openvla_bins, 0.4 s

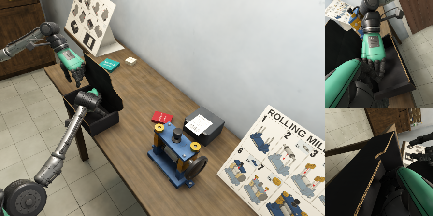R -267 5 1008, 33 37 87, -68 -54 50, 56, tips 15 -1 124, 15 96 126, 6 44 74, -10 41 66, -21 39 60. L -371 -107 991, -8 73 68, -80 -45 39, 22, tips 15 -21 124, 15 -73 125, 6 -43 74, -10 -40 66, -22 -39 59. Base. Camera 1559, 7 -72 -69

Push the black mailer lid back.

138 121 139 136 133 122 149 128 128 128 128 128 128 128 128 128 128 128 128 128 128 128 120 112 129 128 89 90 59 128 128 128 128 128 128 128 128 128 128 128 128 128 128 128 128 128 128
